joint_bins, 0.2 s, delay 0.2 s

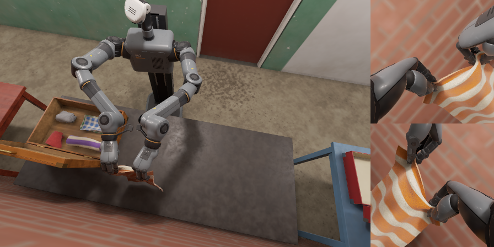R joints 107 43 -98 72 49 -40 69, 823 -50 1194, 54 -5 -84, 83 20 52, 1, tips 15 35 124, 24 52 125, 6 53 127, -13 48 121. L joints 95 37 -61 54 64 -48 21, 842 84 1245, 46 -5 -88, -82 35 -45, 0, tips 16 -40 124, 24 -51 125, 6 -51 126, -13 -48 121. Torso joints 619. Base. Camera 922 249 1999, -39 0 -92, -6 100 3

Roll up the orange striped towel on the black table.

128 120 129 118 134 131 122 0 128 128 128 128 128 128 128 128 128 128 128 128 127 130 129 127 128 128 127 0 128 128 128 128 128 128 128 128 128 128 128 128 128 124 128 126
